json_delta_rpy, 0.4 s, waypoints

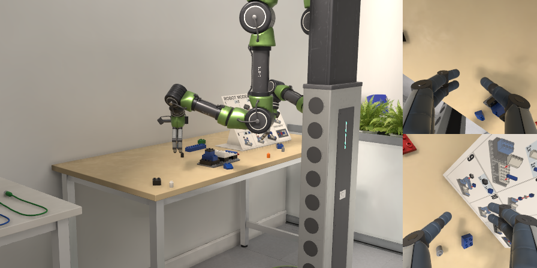R 418 -278 877, 55 -14 -83, 66 -53 53, 65, tips 0 -42 145, 12 40 146, -12 40 146. L 412 310 882, 0 0 -100, 65 -76 0, 38, tips 0 28 145, 12 -27 147, -12 -27 146. Base. Camera -1076 1775 1310, 67 -72 -17, -73 -68 0

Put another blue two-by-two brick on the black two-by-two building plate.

{"right": {"position": {"x": -23.3, "y": -7.6, "z": -5.3}, "rotation": {"roll": 15.6, "pitch": 12.8, "yaw": -33.5}, "thumb": {"thumb_x": 0.0, "thumb_y": -0.3, "thumb_z": 0.0}, "index": {"index_x": 0.0, "index_y": 0.3, "index_z": 0.0}, "middle": {"middle_x": 0.0, "middle_y": 0.1, "middle_z": 0.0}}, "left": {"position": {"x": -0.1, "y": 0.0, "z": -0.1}, "thumb": {"thumb_x": 0.0, "thumb_y": -0.1, "thumb_z": 0.0}, "index": {"index_x": 0.0, "index_y": -0.3, "index_z": 0.1}, "middle": {"middle_x": 0.0, "middle_y": 0.1, "middle_z": 0.1}}, "base": {"forward": -0.1, "left": 0.0, "turn_left": 0.0}}
